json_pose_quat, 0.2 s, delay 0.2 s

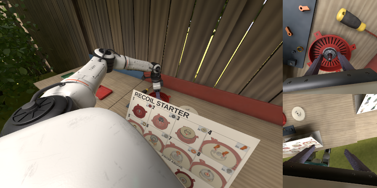R 418 -138 363, 0 0 -100, 0 -100 0, 128. L 551 435 23, 15 -14 -98, 64 77 -1, 64. Base. Head 54 39. Camera 120 69 519, 45 63 -63, 81 -59 0
{"right": {"position": [0.418, -0.138, 0.363], "rotation": [0.000, -1.000, 0.000, 0.000], "gripper": 0.128}, "left": {"position": [0.551, 0.435, 0.023], "rotation": [0.095, 0.339, 0.935, -0.039], "gripper": 0.064}, "base": [0.000, 0.000, 0.000], "head": [0.944, 0.685]}

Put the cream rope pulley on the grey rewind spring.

{"right": {"position": [0.418, -0.138, 0.364]}, "left": {"position": [0.551, 0.435, 0.024]}}
